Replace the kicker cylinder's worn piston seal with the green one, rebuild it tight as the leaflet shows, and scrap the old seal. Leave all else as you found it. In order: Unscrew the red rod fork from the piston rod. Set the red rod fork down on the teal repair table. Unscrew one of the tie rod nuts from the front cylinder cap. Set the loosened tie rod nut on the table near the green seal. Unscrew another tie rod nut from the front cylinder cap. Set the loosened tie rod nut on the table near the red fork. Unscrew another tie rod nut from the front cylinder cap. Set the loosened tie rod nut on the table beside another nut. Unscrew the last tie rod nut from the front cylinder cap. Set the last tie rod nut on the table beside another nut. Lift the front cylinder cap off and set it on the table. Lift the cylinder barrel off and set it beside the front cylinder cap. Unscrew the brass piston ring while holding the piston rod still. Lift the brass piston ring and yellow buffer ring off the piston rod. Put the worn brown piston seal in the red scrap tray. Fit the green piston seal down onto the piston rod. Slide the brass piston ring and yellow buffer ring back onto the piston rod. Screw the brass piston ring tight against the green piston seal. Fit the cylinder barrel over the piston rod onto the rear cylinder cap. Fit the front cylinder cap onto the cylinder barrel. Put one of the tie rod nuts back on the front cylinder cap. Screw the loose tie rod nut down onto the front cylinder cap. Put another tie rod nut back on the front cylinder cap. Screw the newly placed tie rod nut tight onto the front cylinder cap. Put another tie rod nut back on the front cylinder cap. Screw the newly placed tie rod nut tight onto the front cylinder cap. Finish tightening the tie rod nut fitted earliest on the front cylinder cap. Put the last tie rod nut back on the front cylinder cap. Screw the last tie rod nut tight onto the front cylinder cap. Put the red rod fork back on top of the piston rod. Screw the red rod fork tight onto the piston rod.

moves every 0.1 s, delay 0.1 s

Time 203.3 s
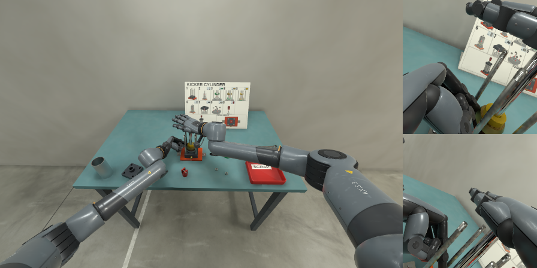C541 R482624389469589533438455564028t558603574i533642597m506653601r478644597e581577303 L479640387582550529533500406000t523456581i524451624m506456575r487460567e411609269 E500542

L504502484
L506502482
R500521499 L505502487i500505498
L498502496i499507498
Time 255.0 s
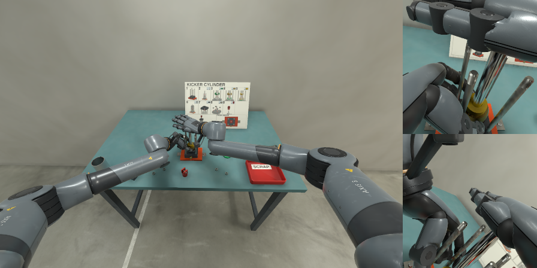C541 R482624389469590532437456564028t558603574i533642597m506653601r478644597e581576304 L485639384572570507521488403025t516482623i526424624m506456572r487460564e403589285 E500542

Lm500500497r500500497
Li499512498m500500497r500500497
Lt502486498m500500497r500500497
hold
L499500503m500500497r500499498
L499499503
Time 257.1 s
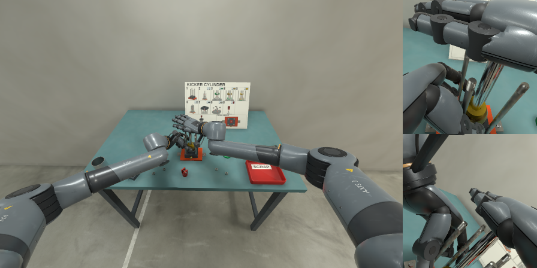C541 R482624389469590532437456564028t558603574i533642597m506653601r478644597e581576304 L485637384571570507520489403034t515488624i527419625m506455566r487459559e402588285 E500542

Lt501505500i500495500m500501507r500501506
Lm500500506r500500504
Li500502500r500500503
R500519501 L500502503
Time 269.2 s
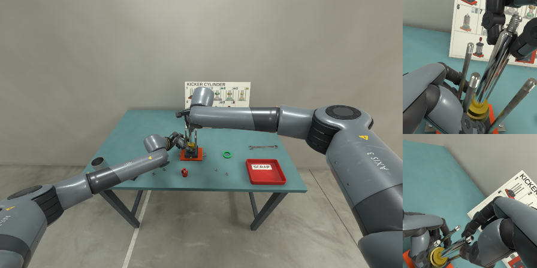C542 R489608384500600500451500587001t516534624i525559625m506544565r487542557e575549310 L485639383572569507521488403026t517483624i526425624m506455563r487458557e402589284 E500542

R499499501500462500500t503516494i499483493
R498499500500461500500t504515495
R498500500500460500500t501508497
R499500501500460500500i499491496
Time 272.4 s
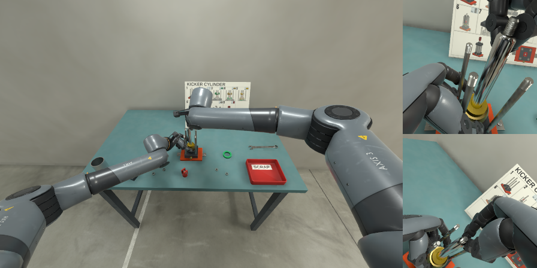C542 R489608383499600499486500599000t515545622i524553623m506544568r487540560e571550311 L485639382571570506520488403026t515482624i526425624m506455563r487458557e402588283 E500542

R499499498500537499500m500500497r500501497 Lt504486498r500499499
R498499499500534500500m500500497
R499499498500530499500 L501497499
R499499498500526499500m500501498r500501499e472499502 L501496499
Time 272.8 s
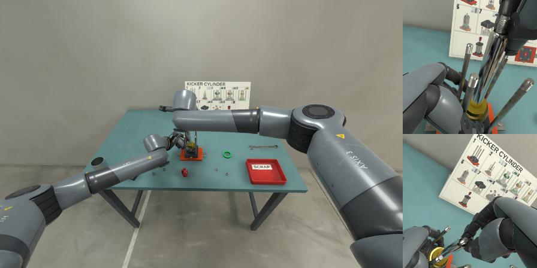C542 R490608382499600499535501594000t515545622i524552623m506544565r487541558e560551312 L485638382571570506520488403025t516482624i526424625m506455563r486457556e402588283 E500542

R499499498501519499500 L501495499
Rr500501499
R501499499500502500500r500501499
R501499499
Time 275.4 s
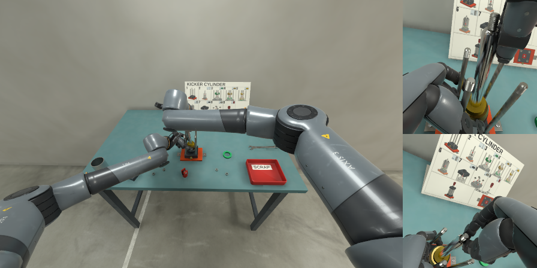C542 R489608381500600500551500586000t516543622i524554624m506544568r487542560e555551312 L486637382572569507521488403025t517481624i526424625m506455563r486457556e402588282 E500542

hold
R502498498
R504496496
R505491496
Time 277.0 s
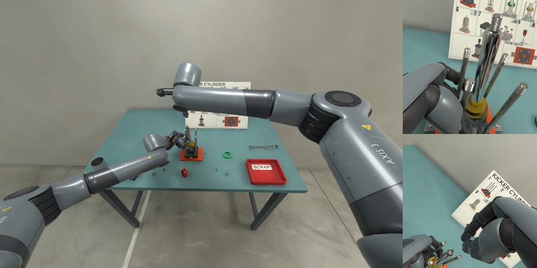C542 R485588382501600500484500599000t516543622i524554624m506544568r487542561e567542311 L485637382572569507521488403025t517481624i526424625m506455563r486457556e402588282 E500542

R499498499500498501500
hold
R501499498
hold
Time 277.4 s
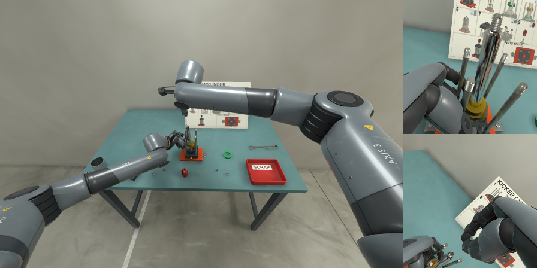C542 R484587383500600500480500598000t516543622i524554624m506544568r487542561e568542310 L486637382572569507520488403025t517481624i526424625m506455563r486457556e402588282 E500542

Ri500499500
Rt501495502i501507502m500499504
Rt500481504i501516504m500502524r500499501
Rt500464503i504540502m500522546r500499503
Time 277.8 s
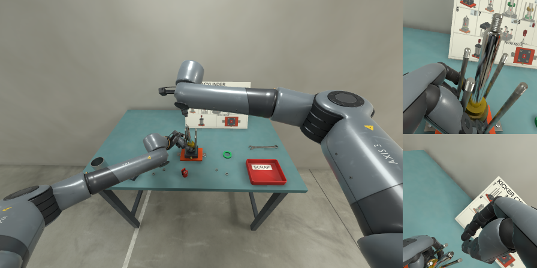C542 R484587382500600500481500598000t517537624i525561626m506542576r487541561e568542310 L486637382572569507520488403025t517481624i526424625m506455563r486457556e402588282 E500542

Rt501459500i504543498m500556549r500499505
Rt501467497m500554531r500500505
Rt501477496i502516496m500537510r500500503
Rt500486497m500517500
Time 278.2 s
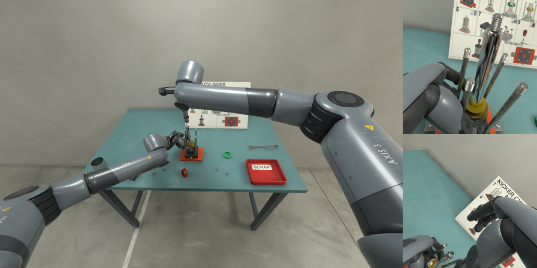C542 R484587382500600500481500598090t517495624i529604624m506597625r487540567e568542310 L486637382572569507520488403025t517481624i526424625m506455563r486457556e402588282 E500542

Rm500510499
hold
Rm500503500
hold
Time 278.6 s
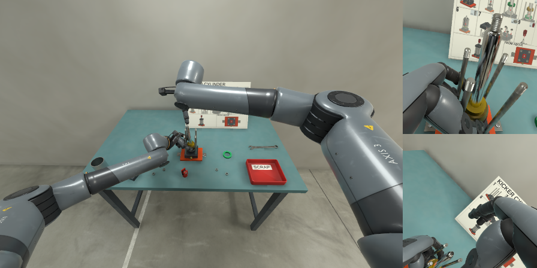C542 R484587382500600500481500598096t517487622i529606623m506607625r487540567e568542310 L486637382572569507520488403025t517481624i526424625m506455563r486457556e402588283 E500542

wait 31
R501500497500501500500t500512502i499495501m500494500
R502501496500502500500t500518502i499489501m500489500
R502502496501502500500t500517501i499488501m500488500
R502503496501502500500t500512500i499491499m500488500
R501506496t500512500i499492499m500488500
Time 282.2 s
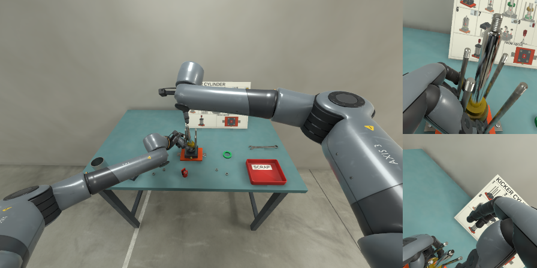C542 R485588382500600501483499599074t517505624i528593625m506596625r487540567e569543310 L486637382572569507520488403025t517481624i526424625m506455563r486457556e402588283 E500542

R500509498500501500500t500511500i499489500m500488500
R500512499t500509500i499488500m500488500e500502500
R500514498i499488500m500488500
R500513498i500495500m500495500
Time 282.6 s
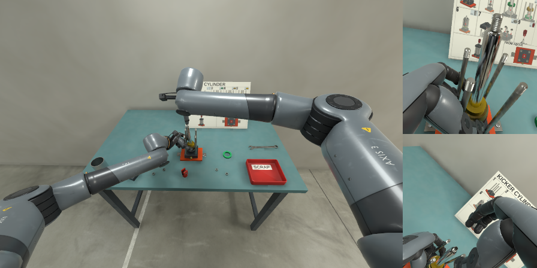C542 R485593381500600501484499599048t517516624i527581625m506581625r487540567e569544310 L486637382572569507520488403025t517481624i526424625m506455563r486457556e402588282 E500542

R500514498t500502500i500495500m500495500
R500513499t500502500
R501513498t500502500
R501512498
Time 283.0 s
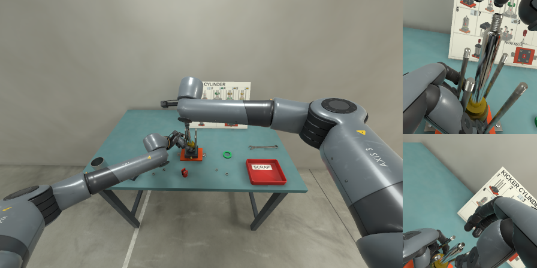C542 R485600381500600500484500599040t517519624i526574625m506574625r487540567e569548311 L486637382572569507520488403025t517481624i526424625m506455563r486457556e402588282 E500542

R500511499t500504499i500497499m500498499
R500511499t499501500i500499500m500500499
R500510498m500501500
R500506498i500501500m500501500
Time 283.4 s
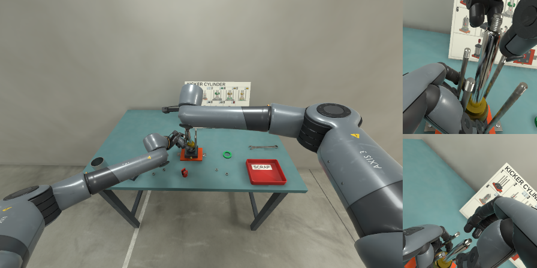C542 R485605381500600500484500599036t517521623i526573624m506573624r487540567e569550311 L486637382572569507520488403025t517481624i526424625m506455563r486457556e402588282 E500542

Rt500499500i500501500m500500501
hold
hold
Rt500505500i500496500m500495500
Rm500494500
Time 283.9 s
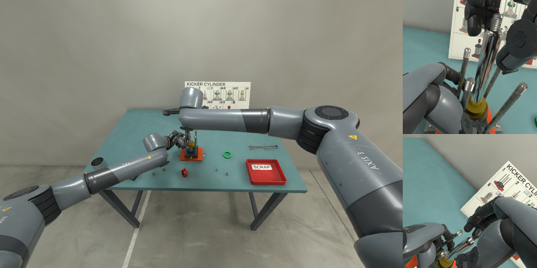C542 R485606381500600501484499599038t517520623i526574625m506574625r487540567e569551311 L486637382572569507520488403025t517481624i526424625m506455563r486457556e402588283 E500542

Ri500495500m500494500
Rt500504500i500495500m500494500
Rt500504500i500495500m500494500
Rt500504500i500495500m500494500
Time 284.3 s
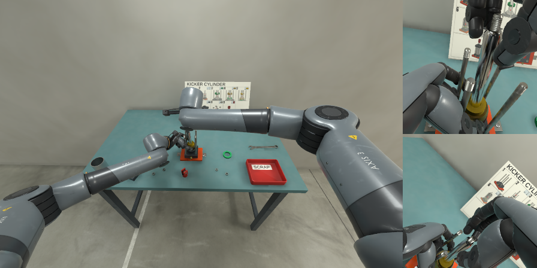C542 R485606381500600501484499599025t517526624i525567625m506566625r487540567e569551311 L486637382572569507520488403025t517481624i526424625m506455563r486457556e402588283 E500542

Rt500504500i500495500m500494500
Rt500504500i500495500m500494500
Rt500504500i500495500m500494500
Rt500504500i500495500m500494499
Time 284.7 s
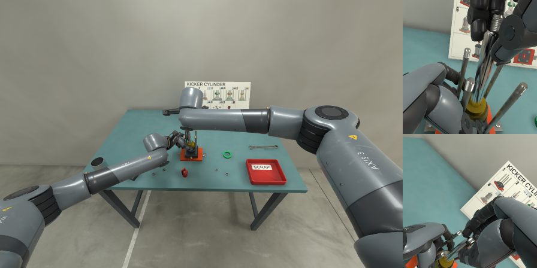C542 R485606381500600501484499599013t517530624i525561625m506558625r487540567e569551311 L486637382572569507520488403025t517481624i526424625m506455563r486457556e402588283 E500542

Rt500505500i500495500m500494499
Rt501506498i500497499m500497498
Rt502518494i499492497m500493496r500500498
Rt504529488i499487494m500488493r500500497
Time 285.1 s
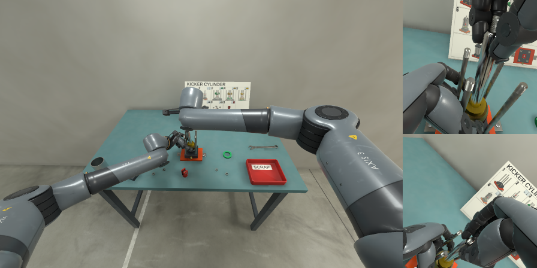C542 R485606381500600501484499599008t517533623i525559625m506555624r487540566e569551311 L486637382572569507520488403025t516481624i526424625m506455563r486457556e402588282 E500542

Rt504530486i499485493m500486492
Rt504531486i499483493m500485492r500500497
Rt504530487m500484492r500500497 Lt504488498
hold
Rr500500497
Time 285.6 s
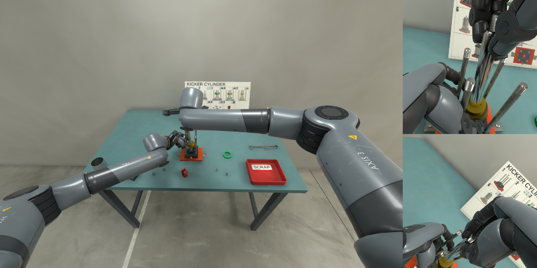C542 R485606381500600501484499599006t517534623i525559625m506555625r487540562e569551311 L485637382572569507520488403025t516481624i526424625m506455563r486457556e402588282 E500542

R501499498
R503499498
R504499499r500501497
R505499499
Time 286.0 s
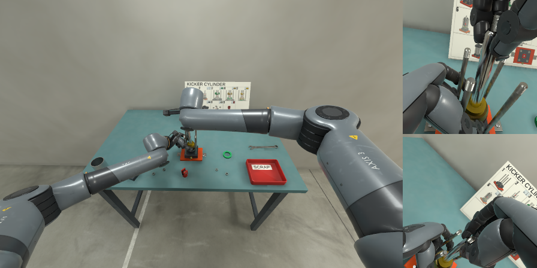C542 R486606381500600501484499599006t517534623i525559625m506554625r487540559e570551310 L486637382572569507520488403025t517481624i526424625m506455563r486457556e402588283 E500542

R505499499
R505499498
R504499498m500487493r500502499
hold
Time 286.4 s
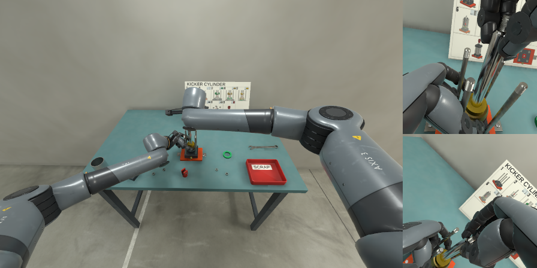C542 R488606382500600501484499599004t517535623i525559625m506552624r487542557e571551310 L486637382572569507520488403025t517481624i526424625m506455563r486457556e402588283 E500542

hold
hold
R501499499500491500500
R502499499500482500500e511496498
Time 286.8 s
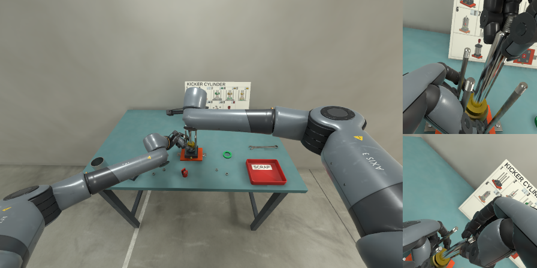C542 R488606382500600501479499598004t517535623i525559625m506552624r486543556e572551310 L486637382572569507520488403025t517481624i526424625m506455563r486457556e402588283 E500542

R503499499500476500500
R502498498500472500500i498481492m500493495
R501499499500468500500t503528487i498478491m500498499
R501499499500465500500
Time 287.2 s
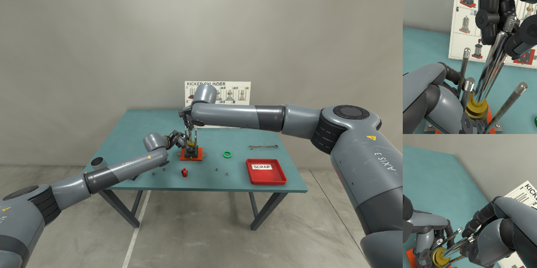C542 R488606382500600501442499582000t518537623i525561625m506546621r486543556e577550309 L486637382572569507521488403025t517481624i526424625m506455563r486457556e402588283 E500542

R501498499500464499500
R501498499500463499500
R500498500500463500500
R500499499500464500500t502527487m500499499
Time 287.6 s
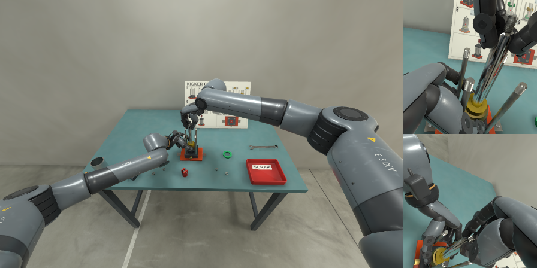C542 R489606382500600500408500540000t518537623i525561625m506546622r486543556e574552310 L486637382572569507521488403025t518481624i526424625m506455563r486457556e402588283 E500542

R500498499500466500500
R500498499501468500500e465502506
R500498499501473500500
R500498499501480499500
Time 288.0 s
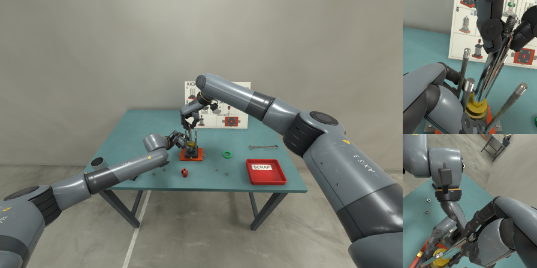C542 R489607382499600500400499495000t517537622i525561625m506547622r486543556e560555311 L486638382572569507521488403025t518481624i526424625m506455563r486457556e402589282 E500542

R500499498500496499500i498477490
R500499498500511499500
R502499499501521500500 L500498498
R502499498501526500500e532495498
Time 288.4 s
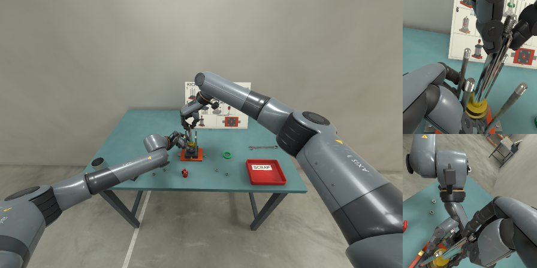C542 R489607382500600500400500504000t516538622i525561625m506548622r486543556e564555311 L486638382572569507520488403025t517481624i526424625m506455563r486457556e402589282 E500542

R501499498500529500500i498476490m500499500
R500500498500531500500
R500500498501534500500
R500500498501536500500
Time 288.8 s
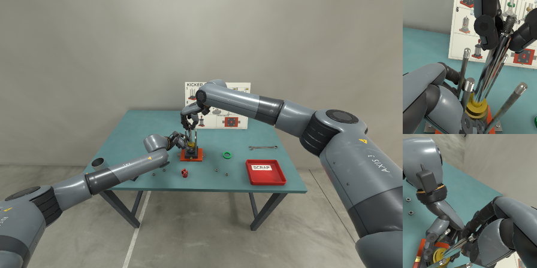C542 R489607382500600500413500549000t515538622i525561625m506548622r486543556e575551309 L486638382572569507520488403025t517481624i526423625m506455563r486457556e402589282 E500542

R500500498500536500500
R500500498500537500500e502491499
R501500498500538500500
R500500498500538500500
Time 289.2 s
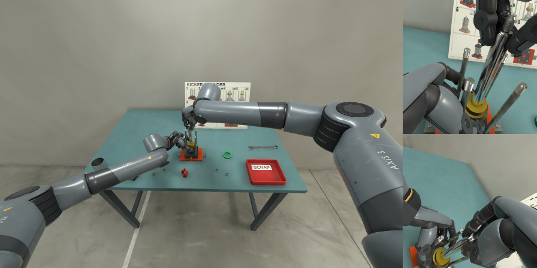C542 R489606382500600500451499587000t515538622i525561625m506548622r486543556e576547309 L486637382572569507520488403025t517481624i526423625m506455563r486457556e402588283 E500542

R500501499500538499500t505526488m500500501
R500501499500537499500e478499505
R500501499500535499500
R499500498500533499500
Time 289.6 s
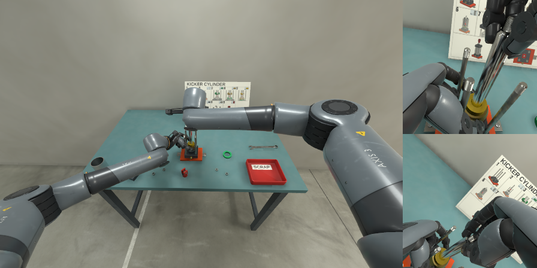C542 R489606382499600501502499600000t516538622i525561625m506548623r486543556e568547311 L486637382572569507520488403025t517481624i526423625m506455563r486457556e402588283 E500542

R500501498500530499500
R500499499500527500500t506526488i498475488
R499499499499524500500
R499498498499520500500e478499501
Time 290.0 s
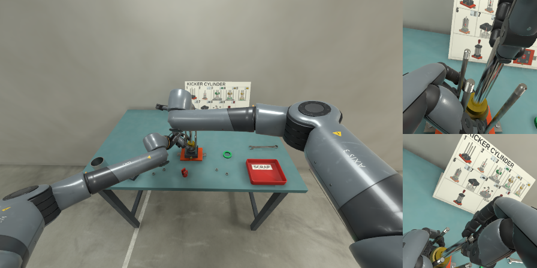C542 R489607382499600500543500591000t516537622i525561625m506548623r486543556e557549312 L486636382572569507520488403025t518481624i526423625m506455563r486457556e402588283 E500542

R499498498500511499500
Lt501488498
Rm500502501
R501498498500500500500
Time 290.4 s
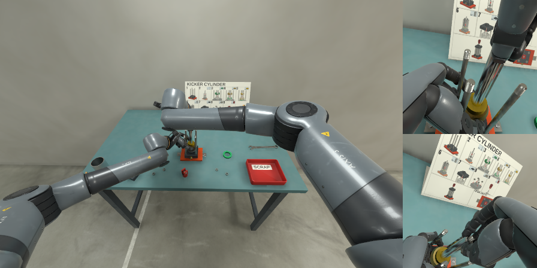C542 R488607382500600501551499586000t516537622i525561625m506548623r486543556e554549312 L486637382572569507520488403025t517481624i526423625m506455563r486457556e402588283 E500542

hold
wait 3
R500497499
hold
hold
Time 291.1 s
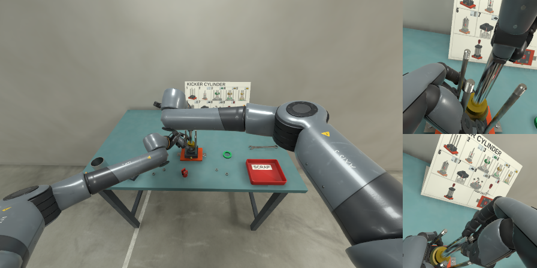C542 R488607382500600501551499586001t516537622i525561625m506548623r486543556e554549312 L486637382572569507520488403025t517481624i526423625m506455563r486457556e402588283 E500542

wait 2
R501499499
R501500499
R501500498
R500500498i498474488m500503502
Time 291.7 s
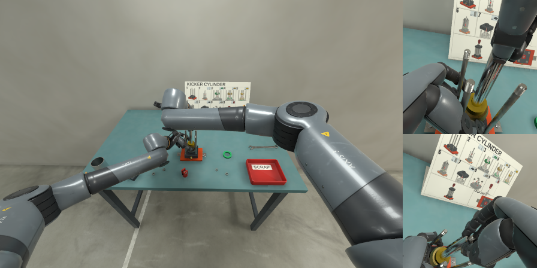C542 R489608382500600501551500586001t516537622i525561625m506548623r486543556e554549312 L486637382572569507520488403025t517481624i526423625m506455563r486457556e402588283 E500542

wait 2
R500500499
hold
R500500498
hold
R500501498
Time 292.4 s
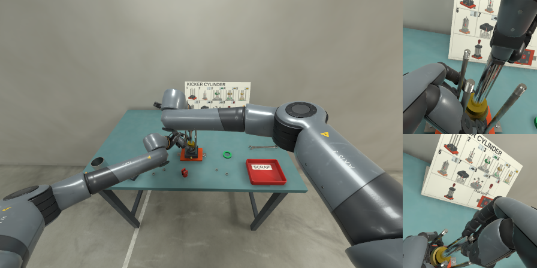C542 R488608382500600501551499586001t516537622i525561625m506548623r486543556e554549312 L486637382572569507520488403025t517481624i526423625m506455563r486457556e402588283 E500542

hold
hold
R500502498
hold
hold
